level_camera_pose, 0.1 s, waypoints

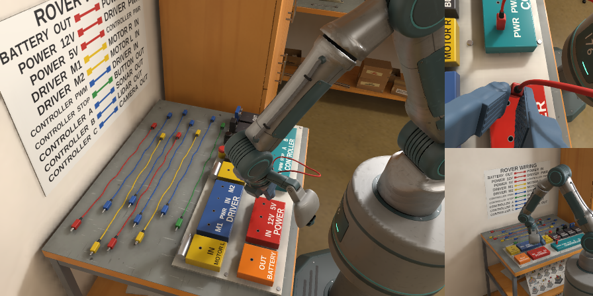R 157 644 587, 33 86 38, 81 -5 -59, 11. Base. Camera 726, 4 65 76, 100 -5 0
R539661397533586538581495441011 B500500500

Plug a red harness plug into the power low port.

R539663397534586538581494442000
